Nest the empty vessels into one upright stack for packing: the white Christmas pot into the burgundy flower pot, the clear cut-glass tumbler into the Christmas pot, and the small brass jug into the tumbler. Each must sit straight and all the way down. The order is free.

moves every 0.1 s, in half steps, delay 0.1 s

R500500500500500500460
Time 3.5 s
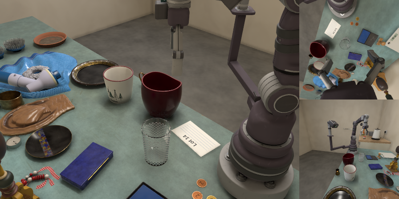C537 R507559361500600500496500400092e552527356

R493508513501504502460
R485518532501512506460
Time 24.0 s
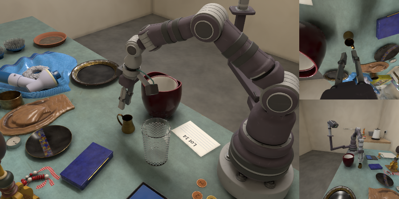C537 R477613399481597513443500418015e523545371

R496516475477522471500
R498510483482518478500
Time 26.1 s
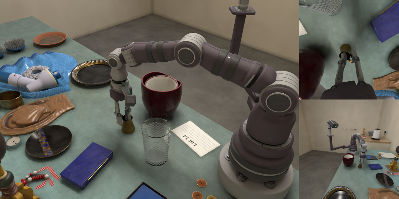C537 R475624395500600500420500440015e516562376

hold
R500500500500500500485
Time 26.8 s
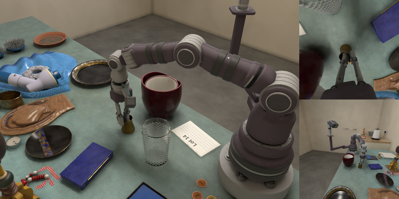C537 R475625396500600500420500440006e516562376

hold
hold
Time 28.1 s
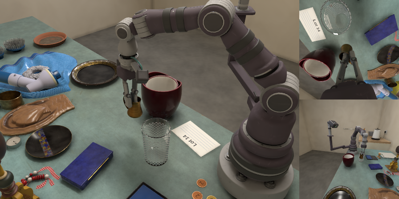C537 R484600386499600500422500438004e526542369

R572464411499496498500
R564490419499496498500
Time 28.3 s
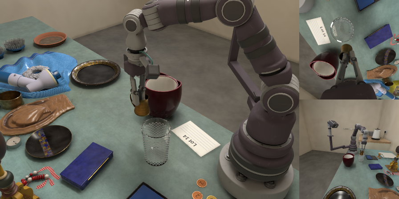C537 R489594379499600500423500437004e532535365

R551504437
R533508459
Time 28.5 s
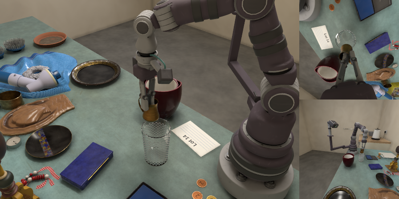C537 R495594373500600500423500436004e538531362

R518506478
hold
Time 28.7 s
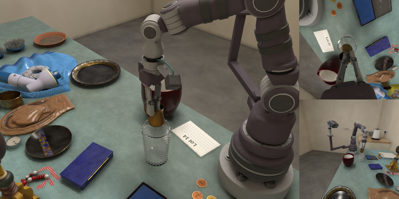C537 R497594369500600500423500436004e541530360

hold
hold
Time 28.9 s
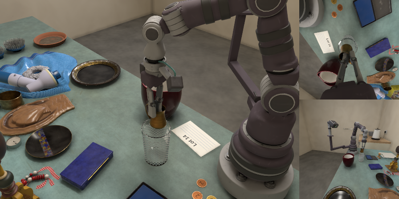C537 R498595369500600500424500436004e541530360

hold
R504526498
R505554497
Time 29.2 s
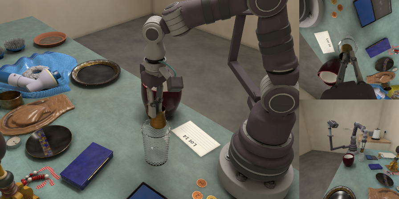C537 R498595369500600500424500436004e541530360

R507588496
R504608498
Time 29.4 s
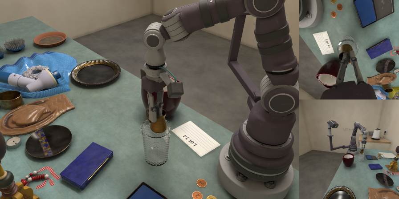C537 R498599369500600500424500436004e540530360

R502610499
R502600499
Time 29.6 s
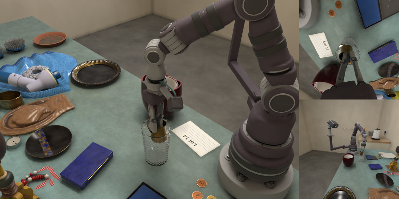C537 R498608368500600500424500436004e537532361

R502576499
R502552499
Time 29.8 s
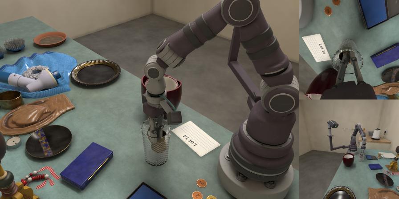C537 R498616368500600500424500436004e532534362

R500530500
R500516500500500500510
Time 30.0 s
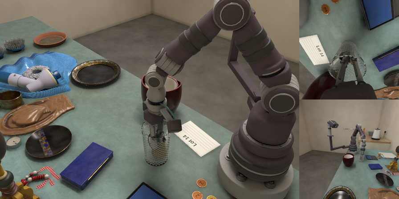C537 R499621368500600500424500436004e529537363

R500508500500500500507
hold
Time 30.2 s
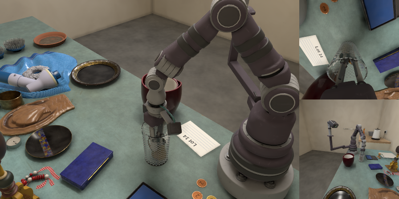C537 R499622368500600500424500436005e528537363

hold
hold
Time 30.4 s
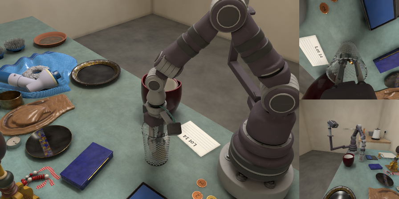C537 R499622368500600500424500436013e528537363

hold
hold
hold
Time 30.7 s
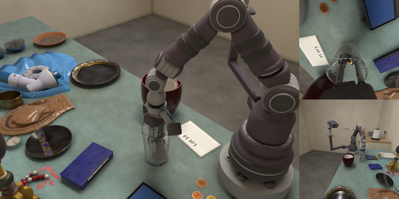C537 R499622368500600500424500436013e528537363

R500474500
R500448500
R500416500
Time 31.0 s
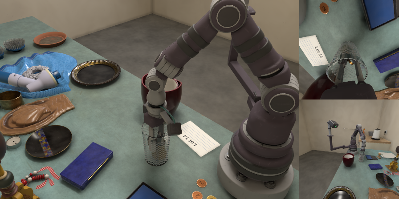C537 R499621368500600500424500436013e529537363

R500404500501500502500
R501418502504498504500
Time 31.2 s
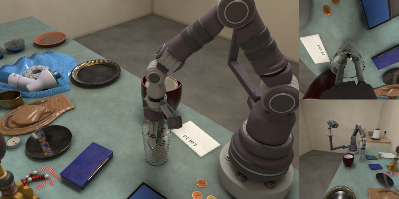C537 R499613368500600500424500436013e534533362

R503444505512498510540
R504470507515500513540
